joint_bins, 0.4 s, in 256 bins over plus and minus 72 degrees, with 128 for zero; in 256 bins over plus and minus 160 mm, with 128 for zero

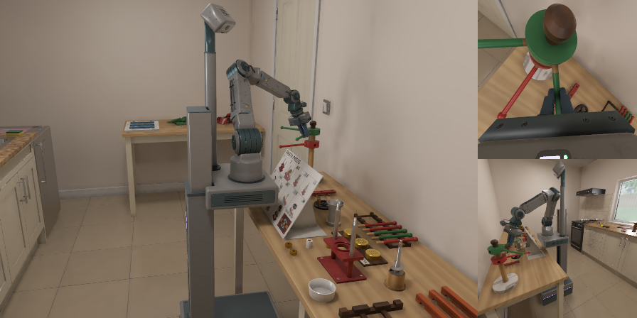R joints -94 42 -63 102 30 42 157, 465 374 287, 38 -4 -92, 66 -68 31, 11. Torso joints 608. Base. Camera -286 -1566 760, 19 94 -29, 98 -19 1

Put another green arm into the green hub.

139 124 129 128 159 139 102 0 129 128 128 128
